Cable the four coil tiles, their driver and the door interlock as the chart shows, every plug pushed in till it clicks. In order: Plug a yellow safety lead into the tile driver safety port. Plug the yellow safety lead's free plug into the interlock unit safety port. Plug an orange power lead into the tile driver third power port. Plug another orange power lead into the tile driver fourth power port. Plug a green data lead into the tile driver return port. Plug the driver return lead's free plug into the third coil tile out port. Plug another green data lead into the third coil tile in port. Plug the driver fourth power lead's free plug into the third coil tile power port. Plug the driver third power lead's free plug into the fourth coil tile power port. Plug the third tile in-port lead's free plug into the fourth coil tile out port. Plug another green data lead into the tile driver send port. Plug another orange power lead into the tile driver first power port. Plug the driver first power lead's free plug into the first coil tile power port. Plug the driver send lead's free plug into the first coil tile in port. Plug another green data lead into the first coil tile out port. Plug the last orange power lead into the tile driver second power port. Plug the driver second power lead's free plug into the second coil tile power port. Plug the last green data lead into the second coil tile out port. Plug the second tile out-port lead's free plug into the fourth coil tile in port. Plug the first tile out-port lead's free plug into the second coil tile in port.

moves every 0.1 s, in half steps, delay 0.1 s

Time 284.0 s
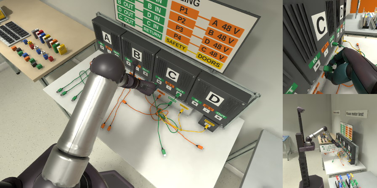C555 R523696402540573555585493448002t514535624i517559626m506545562r490543556l478542551e476591335

hold
hold
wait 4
Rt504510497i501489496m500500501
hold
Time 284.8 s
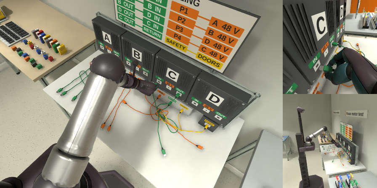C555 R523696402540573555585493448002t514535624i517559626m506545562r490543556l478542551e476591335

hold
hold
R502498501496508505500
R505498504495514509500
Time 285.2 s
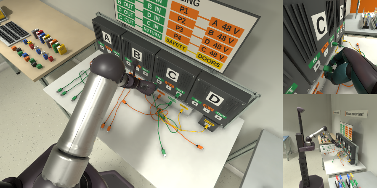C555 R523696402540573555585493448002t515535624i516559625m506545563r490543556l478542551e476591335

R507498506492520514500
R508498508491522516500
R506498508491524518500
R506498508491524518500
